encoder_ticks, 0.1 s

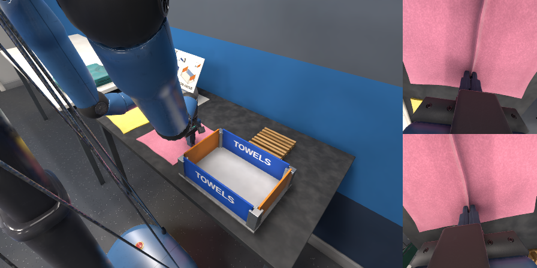R joints -40 25 51 0 -75 -51, 452 91 816, 1 0 -100, 100 1 1, 4. L joints 8 4 79 0 -84 -98, 450 270 815, 0 0 -100, -100 0 0, 5. Torso joints 806. Base. Camera -60 -481 1502, 55 54 -64, 69 -72 -1
1597,2328,2623,2045,1194,1470,4,2143,2096,2950,2048,1097,932,5,806,0,0,2048

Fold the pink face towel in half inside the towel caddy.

1596,2306,2708,2044,1130,1470,0,2143,2085,3013,2047,1045,932,5,805,0,0,2048
